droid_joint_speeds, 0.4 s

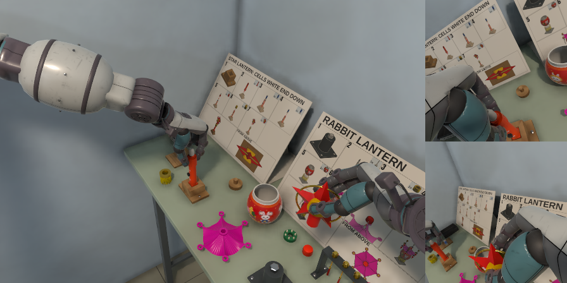R joints 37 61 -26 110 82 -47 39, 661 -254 273, -2 71 -71, 100 3 0, 28, tips 22 32 153, 30 80 154, 6 80 154. L joints 101 40 -113 95 54 -42 59, 768 123 143, -1 0 -100, -95 30 1, 10, tips 21 -35 153, 24 -75 155, 9 -56 78. Torso joints 546. Base. Camera 156 -290 770, 69 39 -61, 49 -87 0

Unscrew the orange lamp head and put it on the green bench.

[0.01, 0.00, 0.00, 0.00, 0.00, 0.00, 0.00, 0.89, 0.000, 0.000, 0.000, 0.000, 0.000, 0.000, 0.000, 0.000, 0.000, -0.14, -0.25, 0.21, -0.01, -0.26, -1.22, 1.57, 1.00, 0.000, 0.000, 0.000, 0.000, 0.000, 0.000, 0.000, 0.000, 0.000, -0.002, 0.000, 0.000, 0.000]
